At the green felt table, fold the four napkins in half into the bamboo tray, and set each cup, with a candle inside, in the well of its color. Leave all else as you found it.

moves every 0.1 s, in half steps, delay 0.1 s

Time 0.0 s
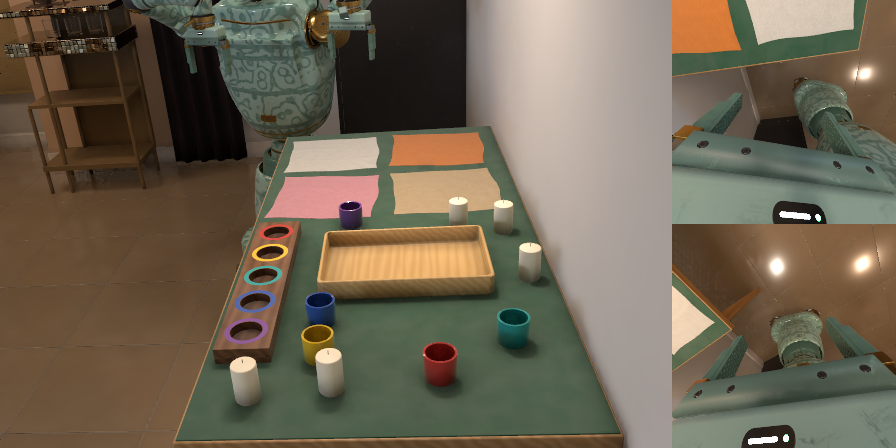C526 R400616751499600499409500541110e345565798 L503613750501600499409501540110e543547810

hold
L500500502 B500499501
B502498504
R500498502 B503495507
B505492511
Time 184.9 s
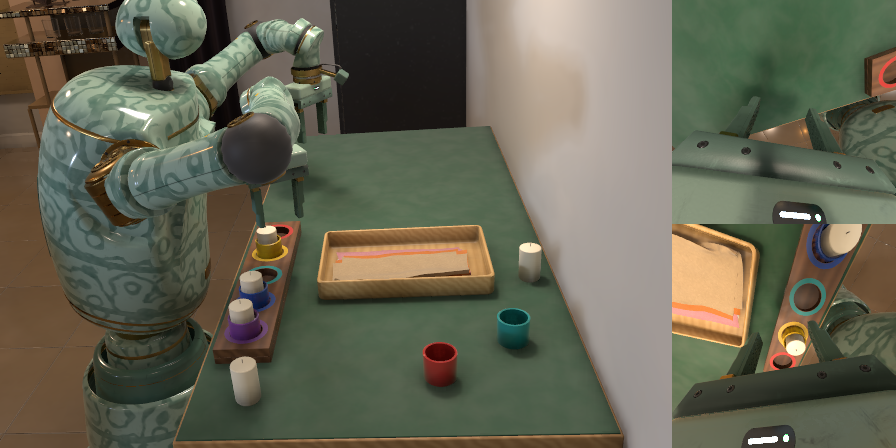C526 R465635536500600500410500456064e468575465 L477629631500600500440500420064e445584695

R529496417
R527500416
R527500414498502498500
R527500414498504498500
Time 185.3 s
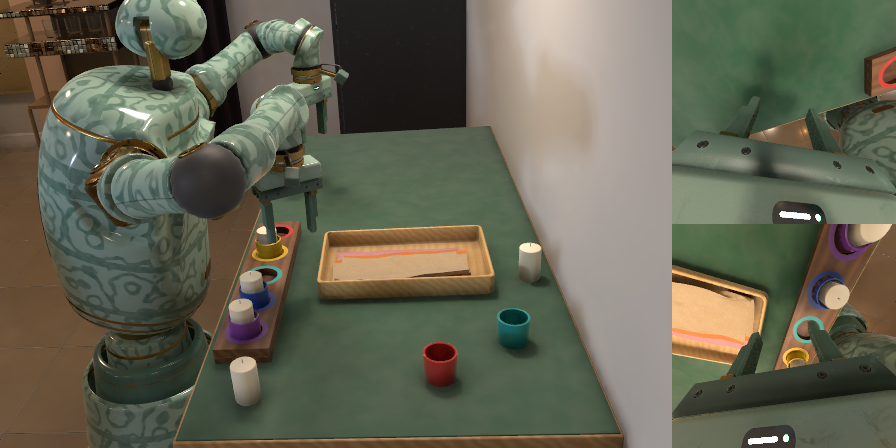C526 R471635517499600501410500457064e454579449 L477629631500600500440500420064e445584695

R521500414
R512502414
R499502415498502500500
R487502417498504500500
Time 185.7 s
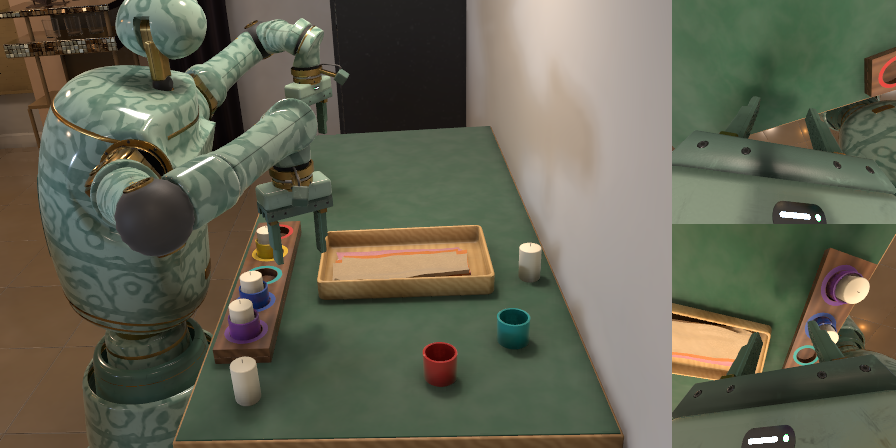C526 R475635498500600501409500459064e439585437 L477629631500600500440500420064e445584695

R477504418
R469504419498502498500
R465504420498504498500
R465506420498504500500
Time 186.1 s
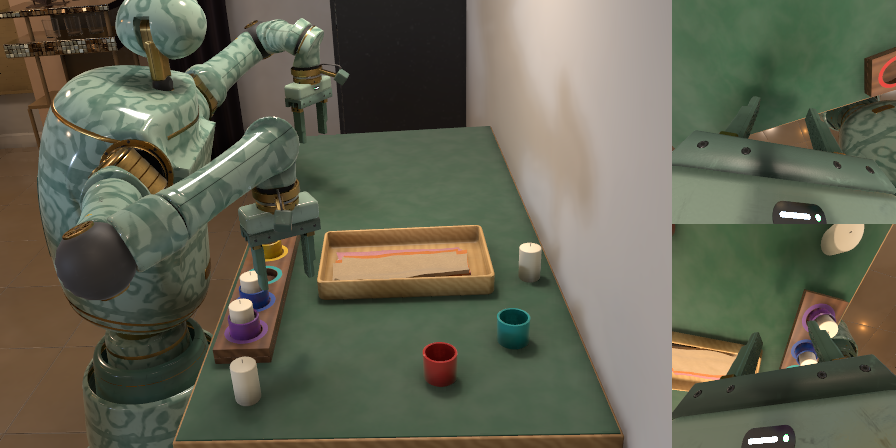C526 R469636480500600501408501461064e421594430 L477629631500600500440500420064e445584695

R465506420
R465506422498502500500
R468508428498504500500
R471512437
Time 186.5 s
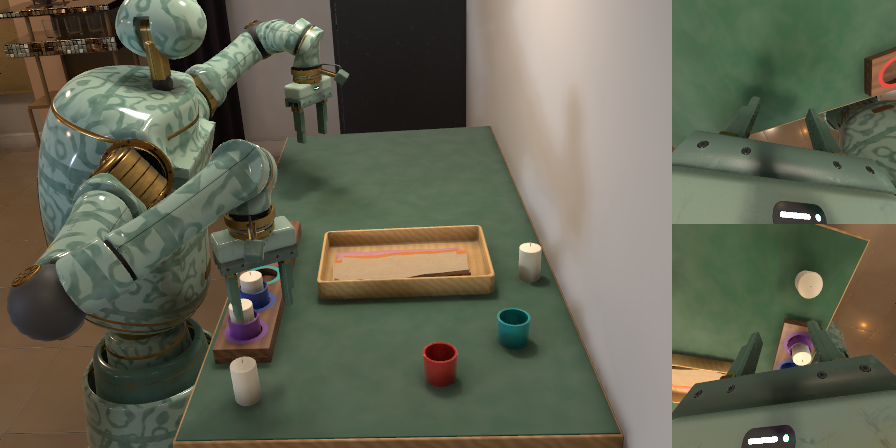C526 R462637463501600502407501463064e404606429 L477629631500600500440500420064e445584695

R475520449
R478524461e459506508
R484524474e469500506
R488522484e476498505
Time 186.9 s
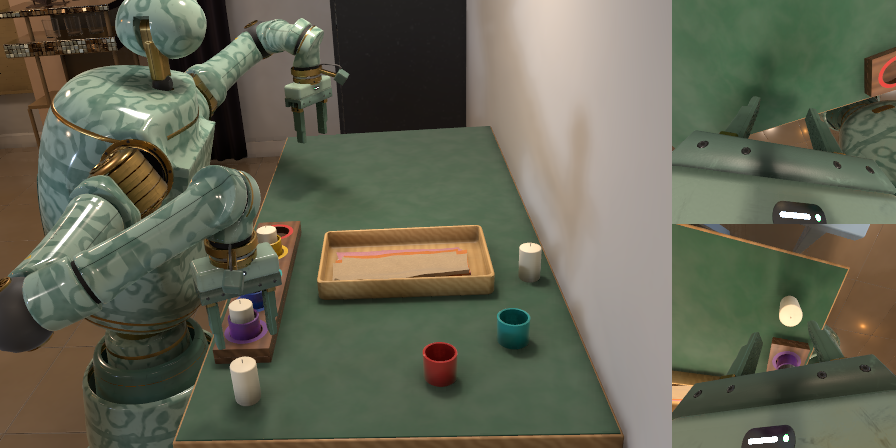C526 R457641454500600501407501464064e392611431 L477629631500600500440500420064e445584695

R492516489e486498504
R495508493e492502503
hold
hold
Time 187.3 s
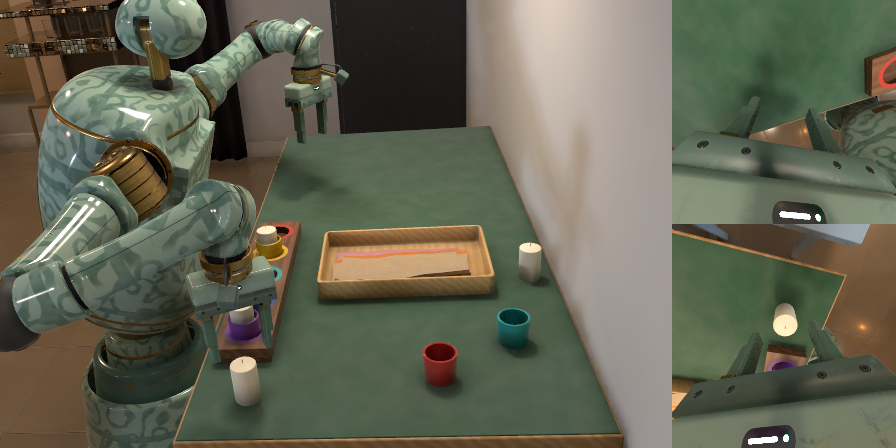C526 R455645451500600500407500464064e388611432 L477629631500600500440500420064e445584695

hold
R498504500
R498510498
R498516498
R496520499
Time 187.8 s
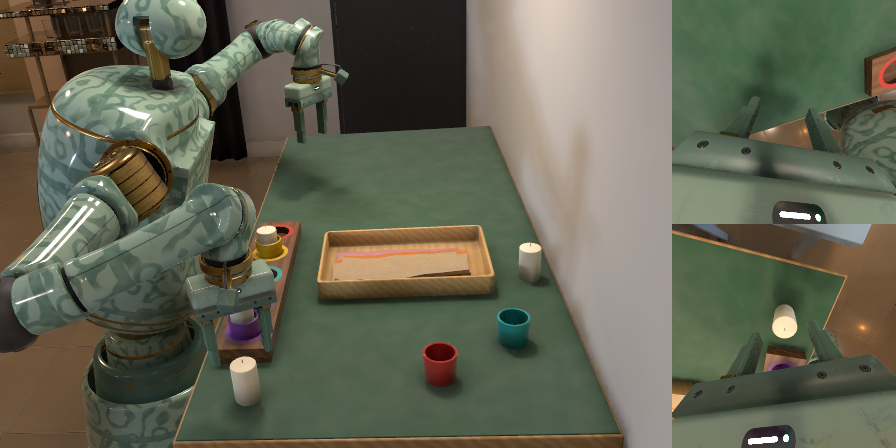C526 R455647450500600500407500464064e388611432 L477629631500600500440500420064e445584695

R496522499
R498522498
R498522500
R498520500
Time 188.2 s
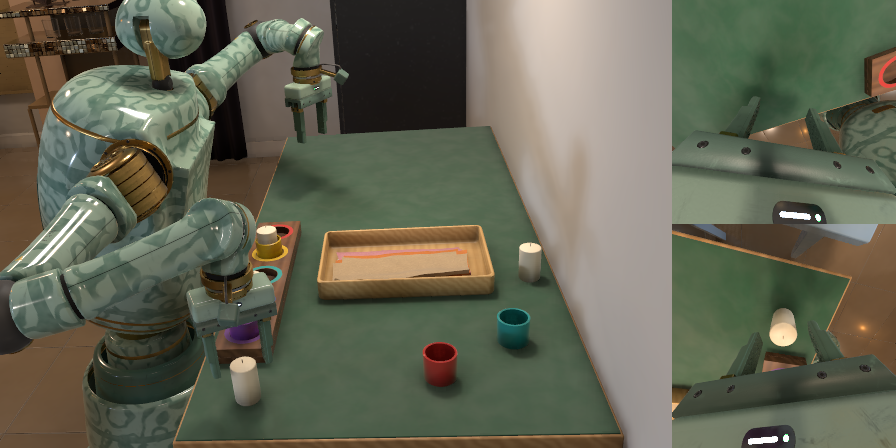C526 R455652450500600500407500464064e386612432 L477629631500600500440500420064e445584695

R500514500
R500508500
hold
hold
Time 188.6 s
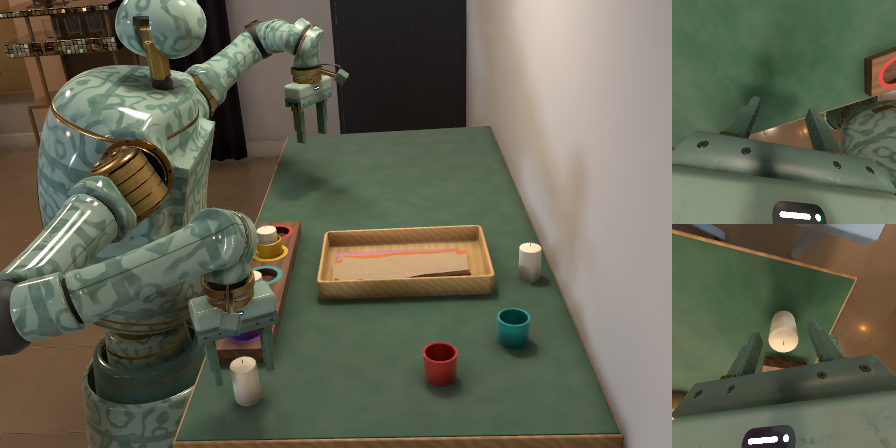C526 R455655450500600500407500464064e385613433 L477629631500600500440500420064e445584695

R498500500500502500494
hold
R500498500500500500494
R500498500500500500494
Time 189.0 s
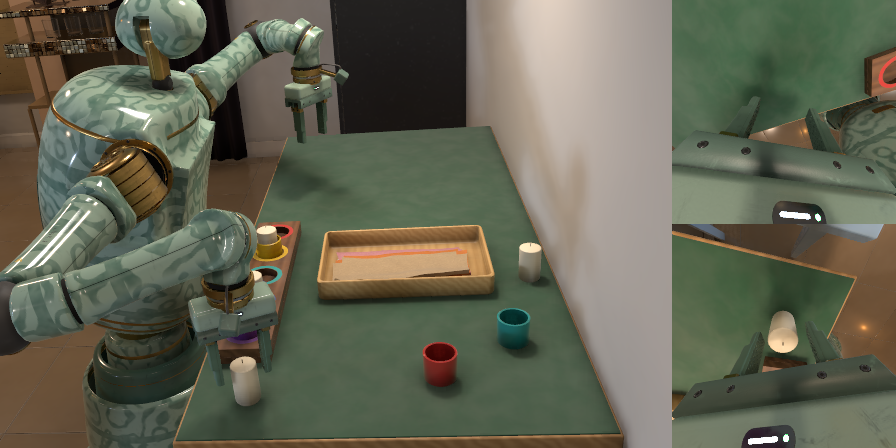C526 R455655450500600500407500464055e385613433 L477629631500600500440500420064e445584695

R498500500500500500494
R498500500500500500494
R500498500500500500494
R500498500500500500494
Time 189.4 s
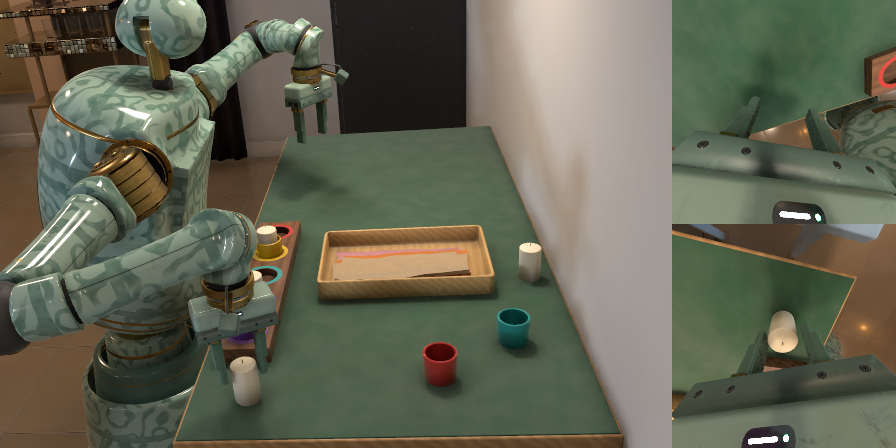C526 R455655450500600500407500464043e385613433 L477629631500600500440500420064e445584695

R500500500500500500494
R498500500500500500494
R498500500500500500494e502508502
hold
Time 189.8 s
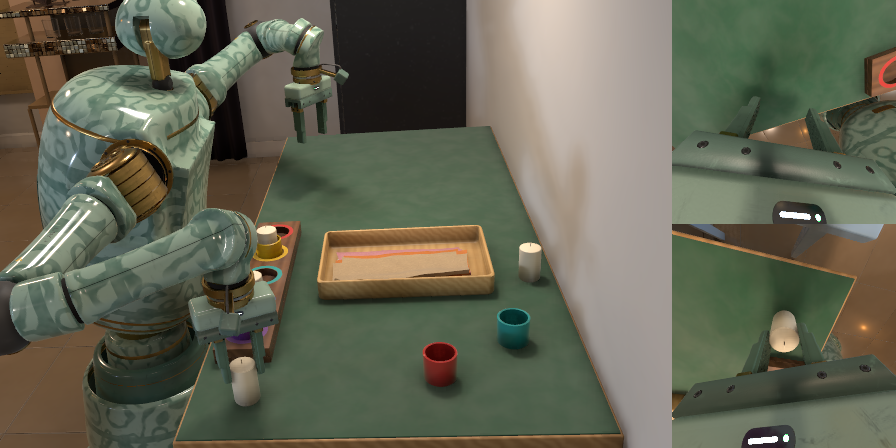C526 R455655450500600500407500464037e385613433 L477629631500600500440500420064e445584695

R500500500500500500494
hold
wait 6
R500496500
R500490500
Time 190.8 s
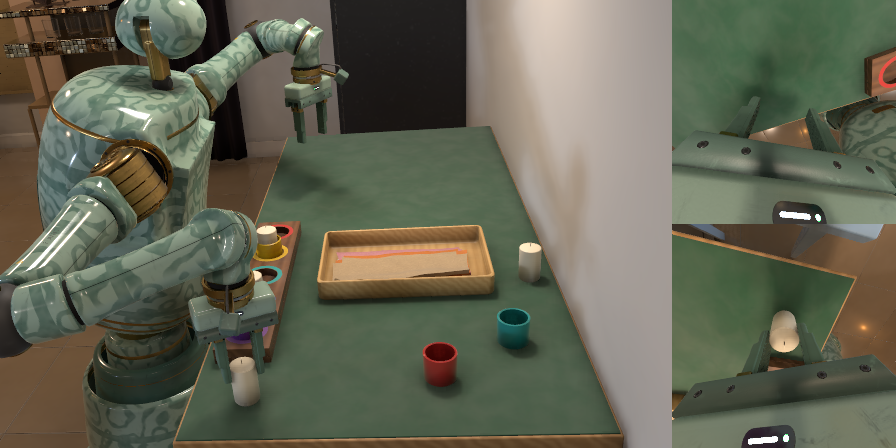C526 R455655450500600500407500464037e386614433 L477629631500600500440500420064e445584695

R502480500
R506470501
R514462502500498500500
R527458502500496500500
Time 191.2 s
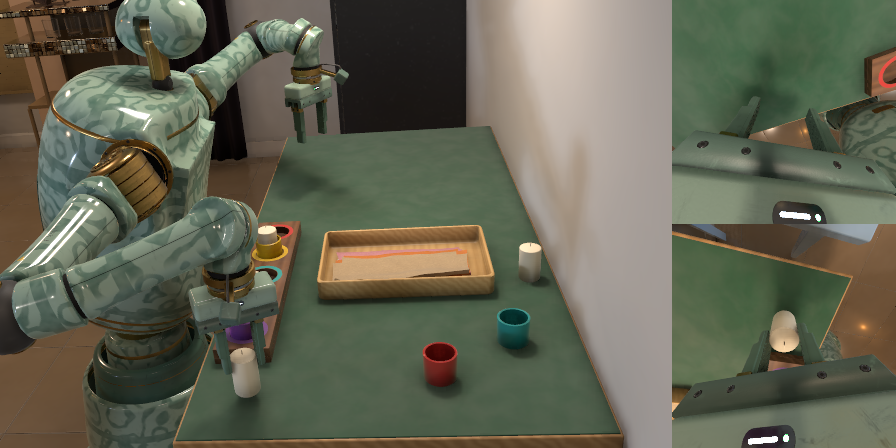C526 R456650450500600500407500464037e387612432 L477629631500600500440500420064e445584695

R539460503500496500500
R549464503500496500500
R559470506498496500500
R568478507498496498500
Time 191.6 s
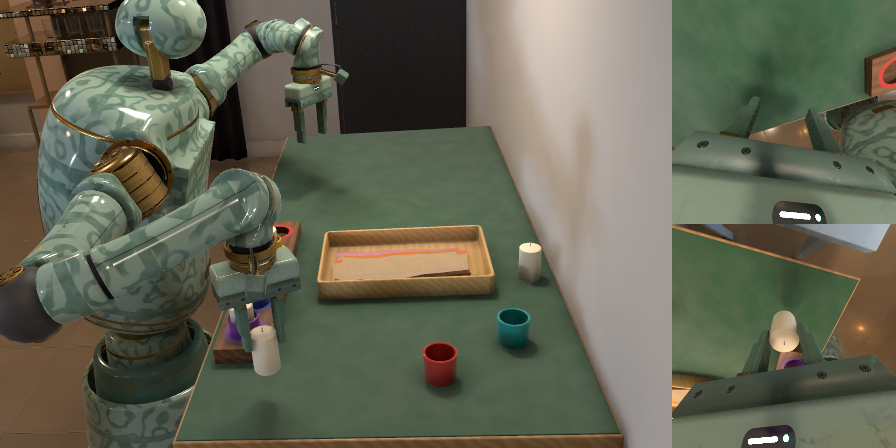C526 R465641451499600500408500461037e397607429 L477629631500600500440500420064e445584695

R575486506500494498500
R579492505502494498500
R579498505500494498500
R581500505500494498500
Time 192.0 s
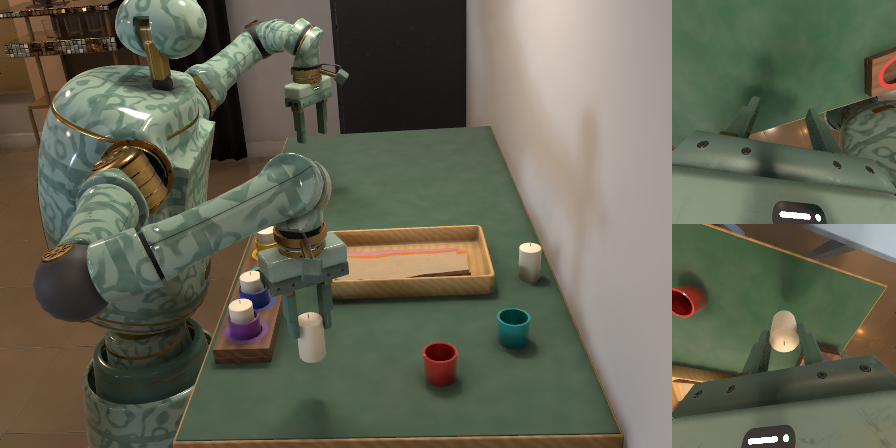C526 R482639453500600500409500458037e413600429 L477629631500600500440500420064e445584695

R583498505500496498500e575470514
R584498507500496500500
R581496505500494498500
R581500505500494498500
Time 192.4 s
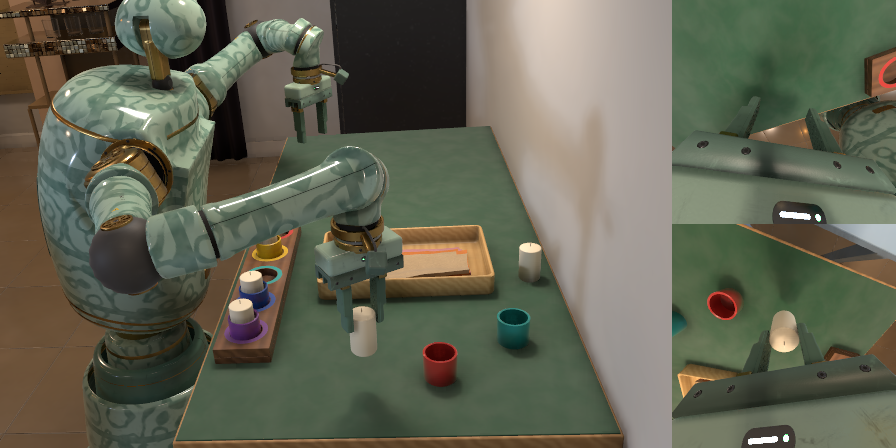C526 R501638454499600500411499454037e430594433 L477629631500600500440500420064e445584695

R577500506500494498500
R571500504
R561502504500496498500
R551504501498496498500
